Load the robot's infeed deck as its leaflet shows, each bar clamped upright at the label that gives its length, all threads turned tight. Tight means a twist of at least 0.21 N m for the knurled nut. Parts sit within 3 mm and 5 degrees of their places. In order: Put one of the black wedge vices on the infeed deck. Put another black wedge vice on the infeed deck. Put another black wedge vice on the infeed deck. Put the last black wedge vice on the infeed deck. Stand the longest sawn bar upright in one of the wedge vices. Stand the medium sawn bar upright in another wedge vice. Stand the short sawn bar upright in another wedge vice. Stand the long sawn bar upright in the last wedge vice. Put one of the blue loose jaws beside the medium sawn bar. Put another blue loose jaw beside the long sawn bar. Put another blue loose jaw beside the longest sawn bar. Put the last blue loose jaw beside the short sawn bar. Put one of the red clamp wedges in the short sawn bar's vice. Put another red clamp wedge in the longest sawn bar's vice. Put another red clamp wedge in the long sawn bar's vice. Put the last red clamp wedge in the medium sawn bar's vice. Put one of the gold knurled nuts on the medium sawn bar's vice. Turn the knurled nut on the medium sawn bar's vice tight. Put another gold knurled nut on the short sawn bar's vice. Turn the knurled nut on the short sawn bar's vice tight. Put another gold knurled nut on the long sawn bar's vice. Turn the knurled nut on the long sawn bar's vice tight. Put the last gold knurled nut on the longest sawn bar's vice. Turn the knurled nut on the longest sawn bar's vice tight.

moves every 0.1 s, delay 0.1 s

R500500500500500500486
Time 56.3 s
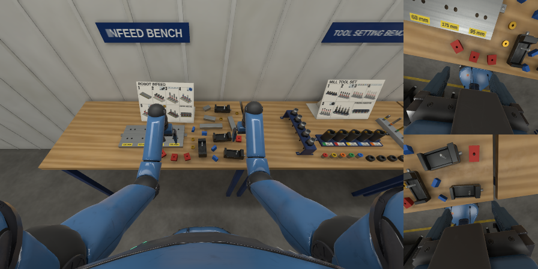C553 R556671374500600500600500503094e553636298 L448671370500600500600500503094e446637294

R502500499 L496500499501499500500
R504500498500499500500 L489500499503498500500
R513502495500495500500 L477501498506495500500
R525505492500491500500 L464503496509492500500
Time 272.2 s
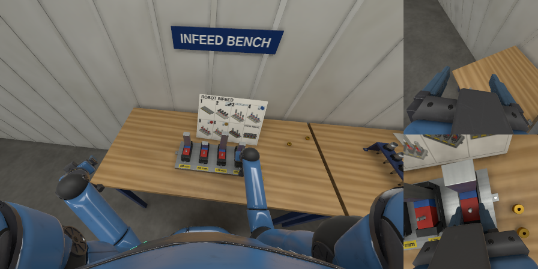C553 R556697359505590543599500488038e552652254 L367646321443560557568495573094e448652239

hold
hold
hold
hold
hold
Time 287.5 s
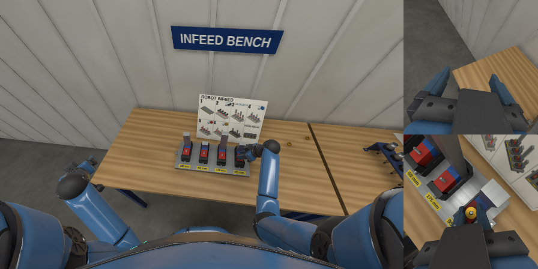C553 R555691360465587535571500570027e556650265 L367646321443560557568495573094e448652239

R502499501500549501500
R502499500500546500500
R502499500500545500500
R502499499500546501500
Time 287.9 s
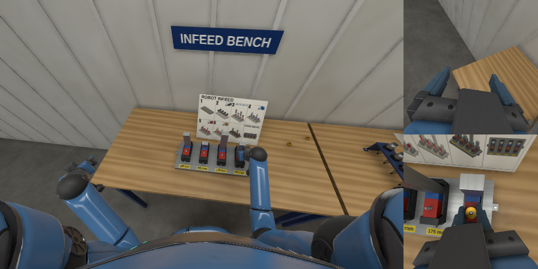C553 R556691360498587549600499505027e552652253 L367646321443560557568495573094e448652239

R502500499501547501500
R501500498501548500500
R501500498500549500500
R501500498500552501500
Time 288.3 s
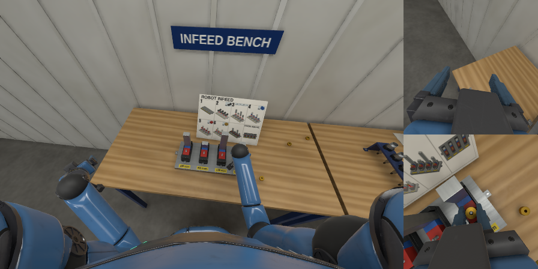C553 R557691360532587539578499438027e550652257 L367646321443560557568495573094e448652239

R501500497501553501510
R500500497501545500508
R499499498500533500500
R499499499500517501500
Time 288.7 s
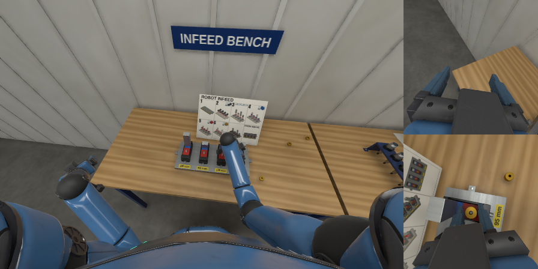C553 R557691359550586509518499402037e546648274 L367646321443560557568495573094e448652239

hold
hold
hold
R500500500500500500500
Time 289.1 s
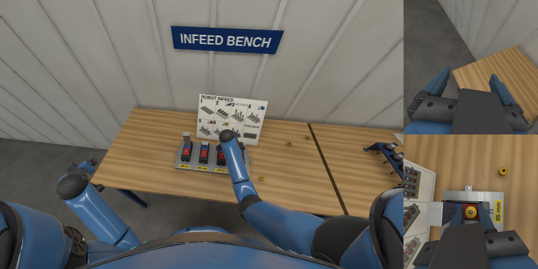C553 R557691359549587504509499400035e545646279 L367646321443560557568495573094e448652239

hold
hold
hold
R500499500
R500499500500498500500
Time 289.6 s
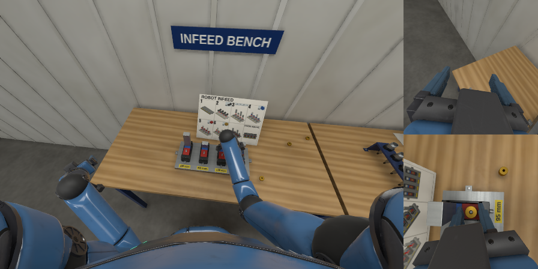C553 R557691359549587504509499400035e545646279 L367646321443560557568495573094e448652239

R500500501500488500500
R500500501500475500500
R500500501500460500500
R499500501501450500500
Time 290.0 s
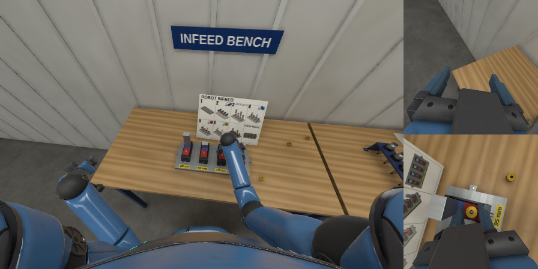C553 R557691359546587517536499407035e546648273 L367646321443560557568495573094e448652239

R499500501501448500500
R499499501500449500500
R498500502500451500500
R497500502500453500500
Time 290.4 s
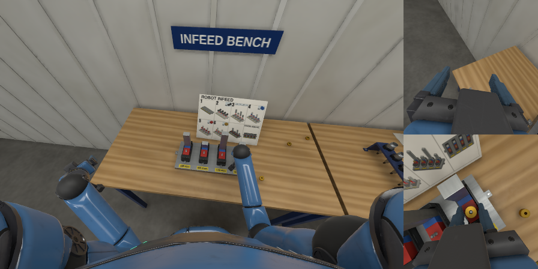C553 R556691360520587545591500458035e550652257 L367646321443560557568495573094e448652240

R498500501500454500500
R498500500500455500500
R498500499501454500500
R497500499500452500500
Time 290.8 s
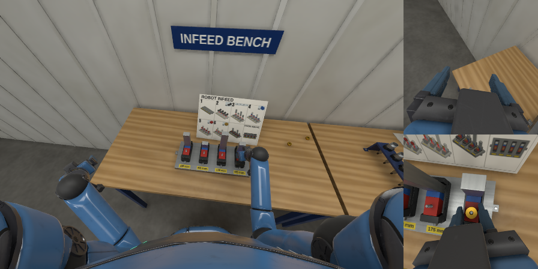C553 R555691360487587548597500526035e552652253 L367646321443560557568495573094e448652239

R498500499500450500500
R498500499500447500500
R498500498500445500500
R499499498500450500465
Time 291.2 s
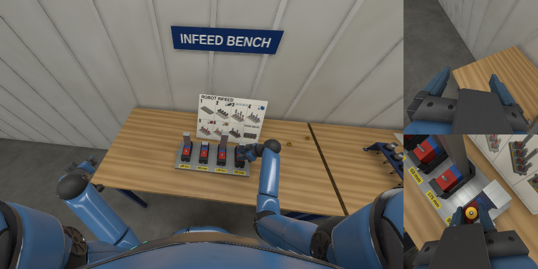C553 R554691360457587525550500586035e557650266 L367646321443560557568495573094e448652239

R500499498500461500500
hold
R499499499500507500500
R500500500500530500500
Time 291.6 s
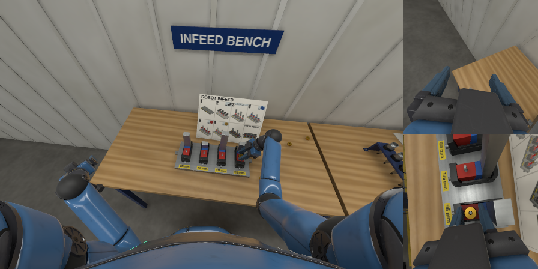C553 R554691359450587504510501600031e561645280 L367646321443560557568495573094e448652239

R501500502500547499500
R501500502500554499500
R502500502500554500500
R502499501500552501500
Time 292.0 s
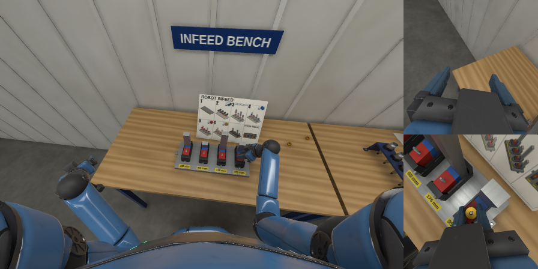C553 R555691360465587535571500571027e556650265 L367646321443560557568495573094e448652239

R502499500500549501500
R502500500500547501500
R502500499500546501500
R502500499500545500500
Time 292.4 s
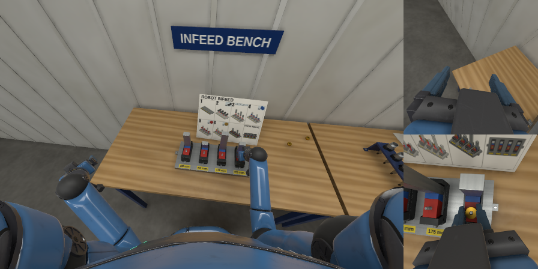C553 R556691360498587549600500505027e552652253 L367646321443560557568495573094e448652239

R502500499500546500500
R502500498500548501500
R501500498501550501500
R501500498501553500500
